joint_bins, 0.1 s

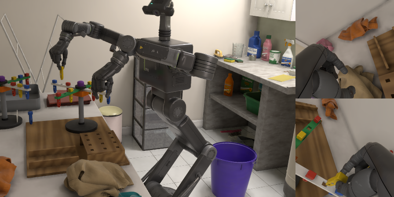R joints 118 60 -102 104 98 -62 13, 489 -233 1126, -1 0 -100, 84 54 -1, 4, tips 15 33 124, 16 58 126, 7 45 62, -10 43 56, -22 42 51. L joints 115 65 -97 107 79 -73 44, 498 310 1126, 0 0 -100, -100 1 0, 15, tips 15 -26 124, 15 -68 125, 6 -43 74, -10 -40 66, -22 -39 59. Torso joints 318. Base. Camera 1043 1523 1542, -51 -81 -30, -85 52 4

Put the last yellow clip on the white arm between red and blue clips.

130 128 123 129 129 131 126 0 128 128 128 128 128 128 128 128 128 128 128 128 128 128 128 128 128 128 128 128 128 128 39 128 128 128 128 128 128 128 128 128 128 128 128 128 128 128 128 128 128 128
